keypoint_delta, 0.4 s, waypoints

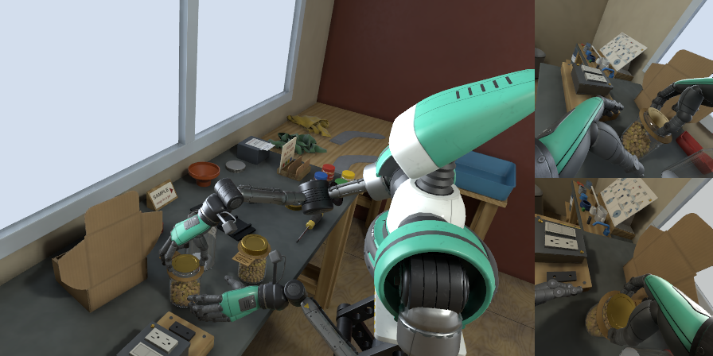R -129 735 829, 0 100 0, -96 0 -29, 66, tips 16 6 124, 24 85 125, 6 88 125, -10 41 61, -21 40 56. L -58 773 782, -67 38 64, 68 -1 73, 96, tips 15 12 123, 21 -106 124, 4 -106 125, -13 -107 122, -28 -104 102. Base. Camera 862, 5 49 87, 99 -11 0

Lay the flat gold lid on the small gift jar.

R501502501492501498501499501t500501500i500499500m500499500r500499501l500500500 L499500499502499501500499502t500500500i500500500m500500500 B500501500
